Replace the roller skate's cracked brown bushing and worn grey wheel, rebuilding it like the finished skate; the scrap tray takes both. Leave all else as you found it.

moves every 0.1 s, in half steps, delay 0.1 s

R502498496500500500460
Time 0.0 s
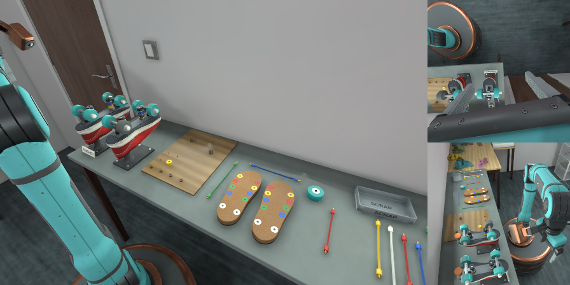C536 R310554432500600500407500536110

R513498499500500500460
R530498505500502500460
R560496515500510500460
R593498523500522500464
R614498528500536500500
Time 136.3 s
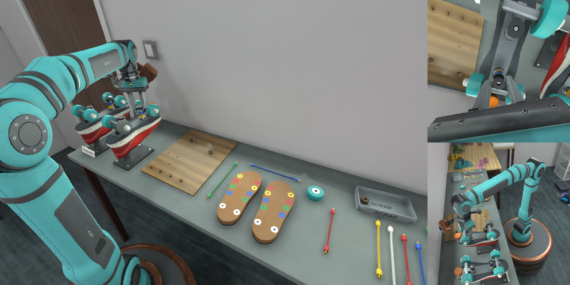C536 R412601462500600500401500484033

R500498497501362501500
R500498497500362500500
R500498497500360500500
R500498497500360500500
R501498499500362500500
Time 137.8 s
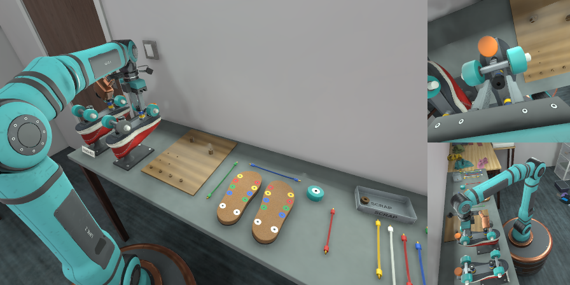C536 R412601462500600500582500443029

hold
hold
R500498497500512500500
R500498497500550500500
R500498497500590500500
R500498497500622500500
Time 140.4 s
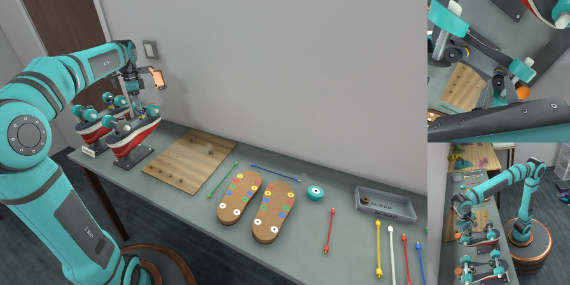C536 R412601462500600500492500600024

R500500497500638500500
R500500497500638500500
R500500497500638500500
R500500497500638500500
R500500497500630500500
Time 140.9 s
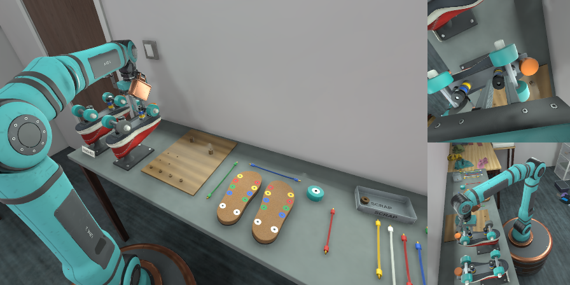C536 R412601462500600500578500562024

R500500497500592500500
hold
hold
hold
hold
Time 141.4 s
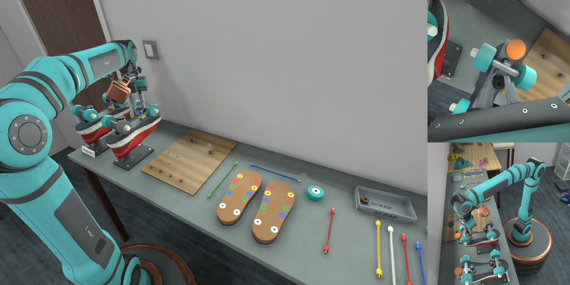C536 R412601462500600500599500517024

R500498497500500500510
R500498497500500500509
hold
hold
hold
R501498499500472500500
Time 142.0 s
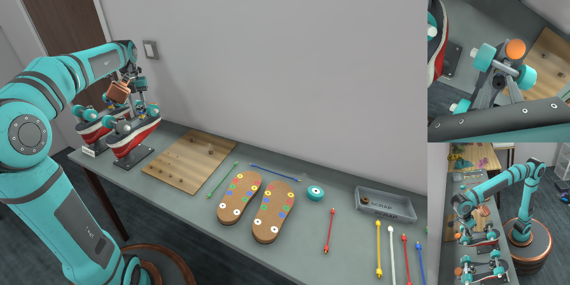C536 R412601462500600500599500517033

R501498499500430500500
R501498499500390500500
R500498497500370500500
R499498499500364500500
R499498499500362500500
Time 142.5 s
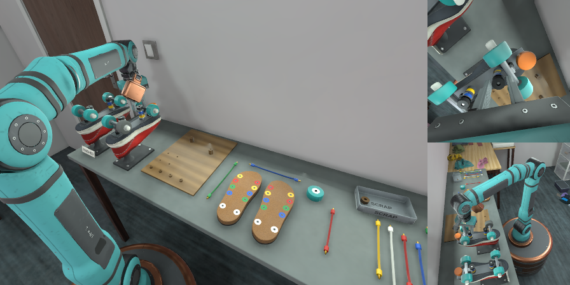C536 R412601462500600500566500575033

R499498499500362500500
R500498497500360500500
R500498497500362500500
R500498497501362501500
R500496497501362501500
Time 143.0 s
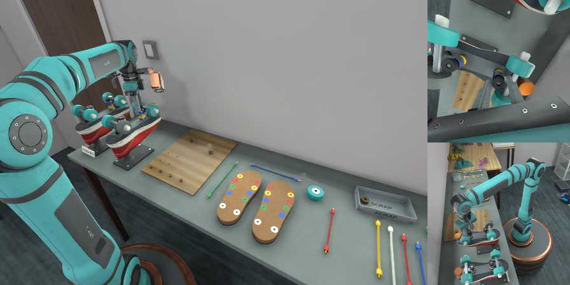C536 R412601462500600499474501597033

R500496497501362501500
R500496497501362499500
R500498497501362499500
R500498497500362500500
R500498497501362501500
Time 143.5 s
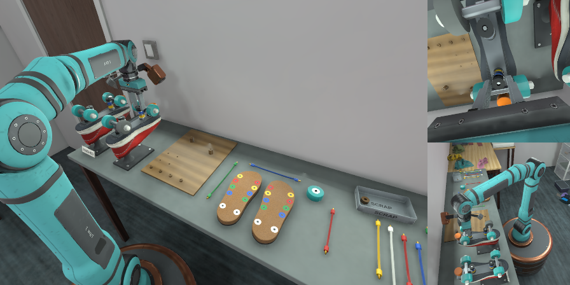C536 R412601462500600500405500532033

R501498499501362501500
R501498499501362501500
R501498499500362500500
R500498497500362500500
R500498497500362500500
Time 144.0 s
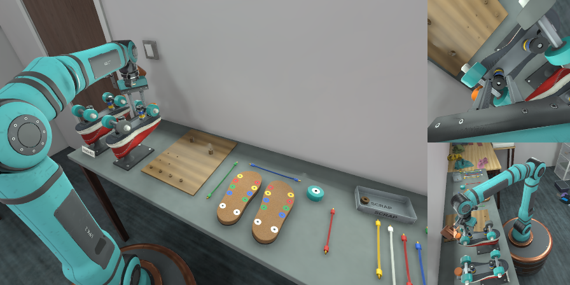C536 R412601462500600500421500439033

R500496497500362500500
R500496497500362500500
R501498499499362501500
R500498497499360501500
R501498499499360501500
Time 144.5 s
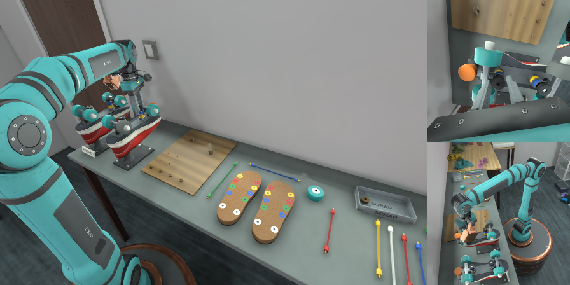C536 R412601462500600500506500400033

R500498497500362500500
R500498497500362500500
R500498497500390500500
R499498499500432500500
hold
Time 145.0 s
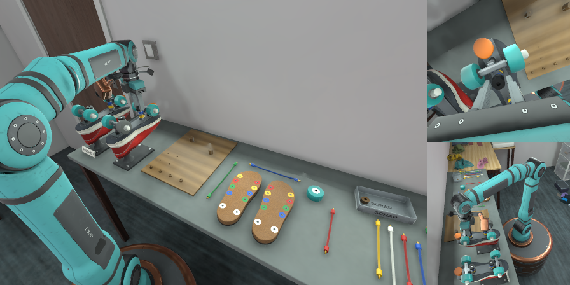C536 R412601462500600500580500440033

R500498500500492500467
hold
hold
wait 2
R500498497500528500500
R500498497500570500500
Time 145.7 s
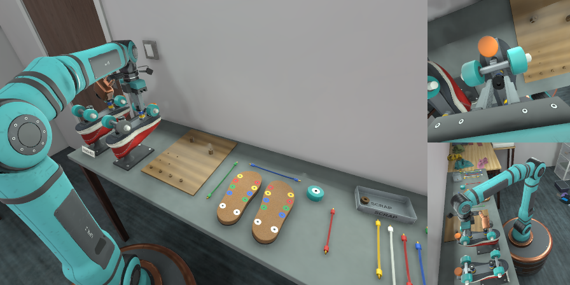C536 R412601462500600500582500443024

R500498497500610500500
R500498497500630500500
R500498497500636500500
R500498497500638500500
R500498497500638500500
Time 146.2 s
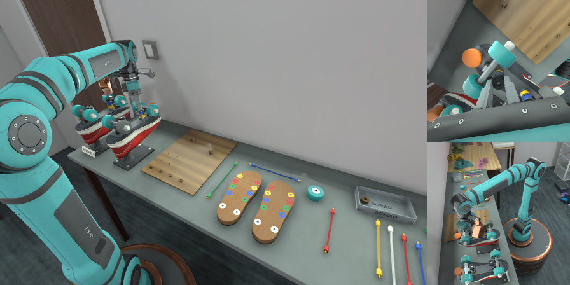C536 R412601462500600500518500402024

R500498497500640500500
R500498497500638500500
R500498497500638500500
R500498497500638500500
R500498497500638500500
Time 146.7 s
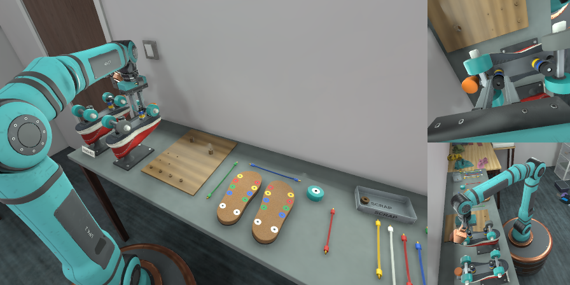C536 R412601462500600500428500430024

R500498497500638500500
R500498497500638500500
R500498497500638500500
R500498497500640500500
R500498497500640500500
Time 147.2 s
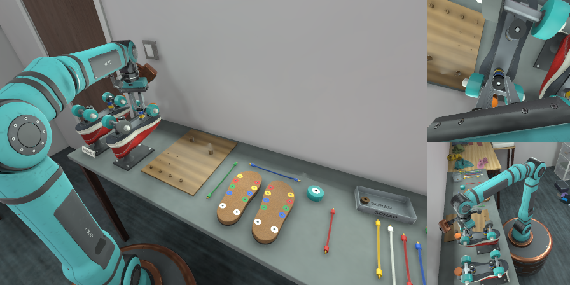C536 R412601462500600500402500521024

R500498497500638500500
R500498497500638500500
R500498497500638500500
R500498497500638500500
R500498497500638500500
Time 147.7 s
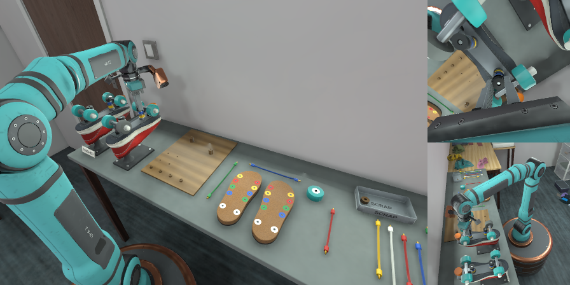C536 R412601462500600500463500593024

R500498497500638500500
R500498497500638500500
R500498497500638500500
R500498497500638500500
R500498497500638500500
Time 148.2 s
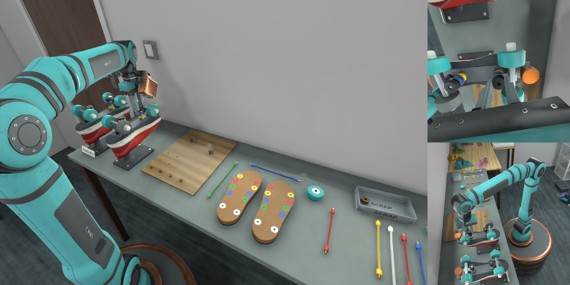C536 R412601462500600500557500582024

R500498497500638500500
R500498497500612500500
R500498497500570500500
hold
hold
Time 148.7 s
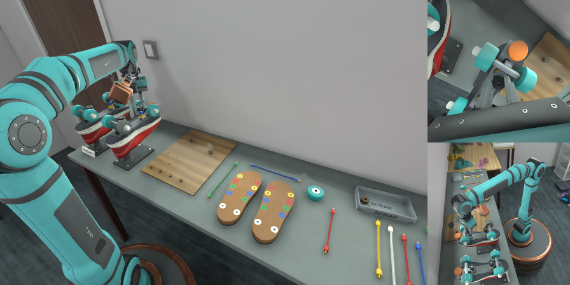C536 R412601462500600500598500519024

hold
hold
R500498497500500500510
R500498497500500500509
hold
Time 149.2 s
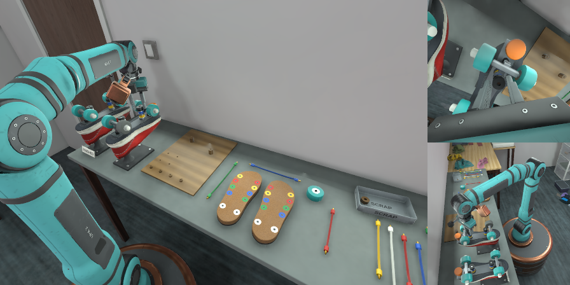C536 R412601462500600500599500517033

hold
R501498499500490500500
R501498499500452500500
R501498499500410500500
R499498499500378500500
R499496499500366500500
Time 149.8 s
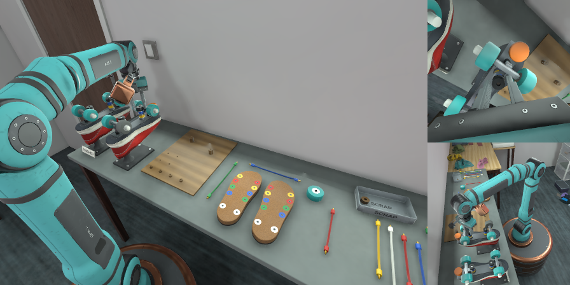C536 R412601462500600500589500545033

R499496499500362500500
R500498497501362499500
R500498497501362499500
R500498497501362499500
R500496497500362500500
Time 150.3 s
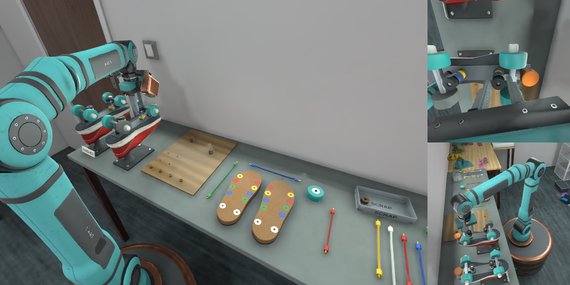C536 R412601462500600500513500599033

R500498497500362500500
R500498497500362500500
R500498497500362500500
R500498497501362501500
R501498499501362501500
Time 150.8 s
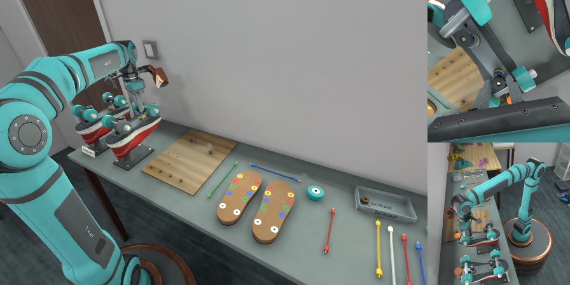C536 R412601462500600500425501566033

R501498499501362501500
R501496499500362500500
R500496497500362500500
R500498497500362500500
R500498497501362501500
